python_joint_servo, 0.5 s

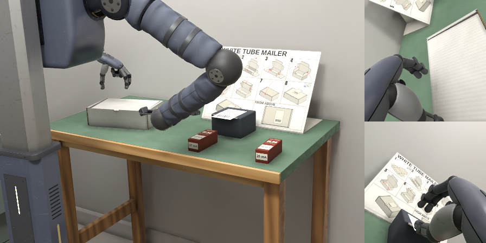R joints 9 59 -79 113 -77 -84 123, 409 -279 918, 83 -13 -54, 54 -8 84, 21, tips 15 29 124, 24 65 126, 6 65 126, -10 40 66, -21 39 59. L joints 50 45 -64 95 74 -52 -27, 547 154 934, 7 4 -100, -43 90 0, 80, tips 16 1 125, 24 -94 125, 7 -95 125, -10 -40 66, -21 -39 59. Torso joints 801. Base. Camera -1080 -984 1355, 85 44 -28, 45 -89 -4
right.servo_j([0.160, 1.032, -1.380, 1.980, -1.336, -1.470, 2.147])
right.gripper.move(0.021)
right.move_thumb(0.015, 0.029, 0.124)
right.move_index(0.024, 0.065, 0.126)
right.move_middle(0.006, 0.065, 0.126)
right.move_ring(-0.010, 0.040, 0.066)
right.move_little(-0.021, 0.039, 0.059)
left.servo_j([0.872, 0.789, -1.113, 1.651, 1.288, -0.914, -0.465])
left.gripper.move(0.080)
left.move_thumb(0.016, 0.001, 0.125)
left.move_index(0.024, -0.094, 0.125)
left.move_middle(0.007, -0.095, 0.125)
left.move_ring(-0.010, -0.040, 0.066)
left.move_little(-0.021, -0.039, 0.059)
torso.move(0.801)
base.move(0.000, 0.000, 0.000)

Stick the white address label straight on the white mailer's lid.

right.servo_j([0.125, 1.022, -1.371, 1.740, -1.431, -1.511, 2.380])
right.move_thumb(0.015, 0.030, 0.124)
right.move_index(0.024, 0.065, 0.125)
right.move_middle(0.007, 0.065, 0.125)
left.servo_j([0.860, 0.858, -1.081, 1.588, 1.582, -0.987, -1.015])
